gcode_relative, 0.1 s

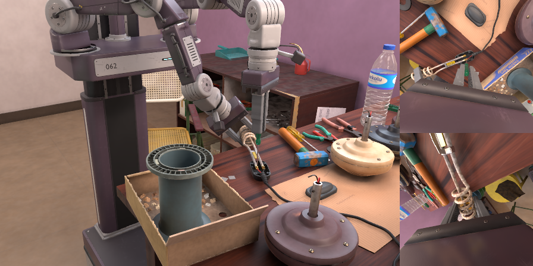R 434 203 865, 6 70 -71, -43 -62 -65, 41. L 596 82 983, 5 -1 -100, 40 -92 3, 12. Camera 1161 -488 1313, -75 52 -40, 57 82 1

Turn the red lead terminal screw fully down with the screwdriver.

T1 G91 G1 X0.0 Y0.0 Z0.0 A0.0 B0.0 C0.0 S31.7
T2 G91 G1 X-0.2 Y-0.3 Z0.9 A-0.6 B0.0 C11.5 S0.0
